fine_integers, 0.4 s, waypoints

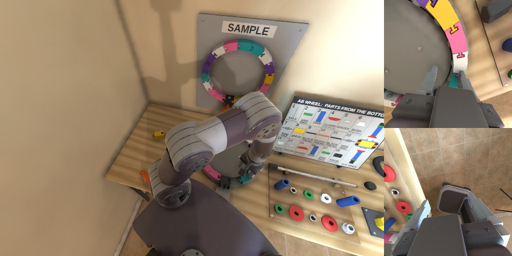R 197 -383 835, 0 0 -100, -90 -43 0, 94. L 375 13 772, 1 -2 -100, -30 -95 2, 51. Base. Head 40 54. Camera -3 46 1496, 45 38 -81, 64 -77 0
19714,-38315,83510,-26506,16800,-38,9400,37499,1291,77217,30871,-4687,157,5133,0,0,0,6981,9431

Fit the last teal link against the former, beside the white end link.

19758,-38362,83493,-26504,16800,-24,9400,37439,3502,79697,31223,-2830,66,5144,-7,-4,0,6953,9425
